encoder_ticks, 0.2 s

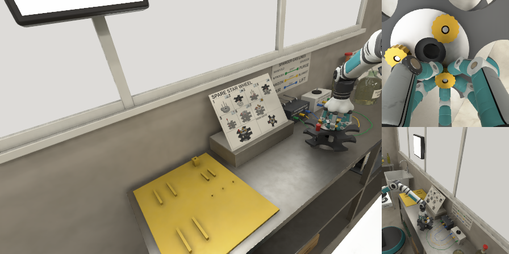R joints 52 46 77 0 58 168, 454 -509 948, 0 0 -100, -76 65 0, 23, tips 0 -20 145, 19 -6 145, 11 16 145, -12 15 145, -18 -6 146. Torso joints 701. Base. Camera 105 424 1489, 78 -39 -48, -52 -84 -16
2643,2570,2920,2048,2704,3961,23,0,-20,145,19,-6,145,11,16,145,-12,15,145,-18,-6,146,701,0,0,2048

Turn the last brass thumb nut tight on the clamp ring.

2644,2569,2919,2048,2706,3910,23,0,-20,145,18,-7,145,12,15,145,-12,16,145,-19,-6,146,701,0,0,2048
